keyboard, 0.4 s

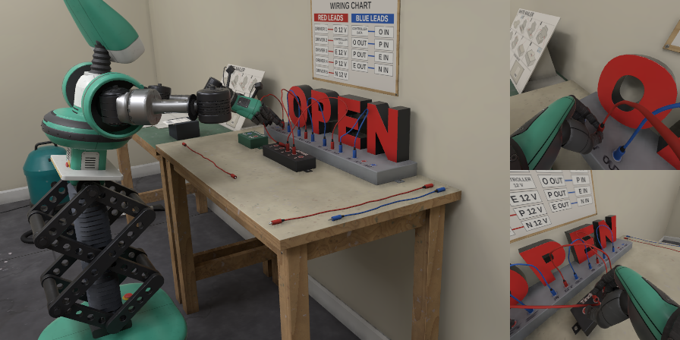R 4 424 1890, 40 71 58, 83 -1 -56, 11, tips 15 28 124, 15 65 125, 6 44 74, -10 40 66, -21 39 60. L 74 508 2145, 76 65 -5, -8 2 -100, 0, tips 15 -36 124, 17 -57 126, 6 -45 63, -10 -43 57, -22 -41 52. Base. Camera 578, -2 31 95, 100 6 0

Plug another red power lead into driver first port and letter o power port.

R> a4 f3 w7 x1 L> thumb 0 4 1 index 0 -3 1 middle 0 1 1 ring 0 1 1 little 0 0 1
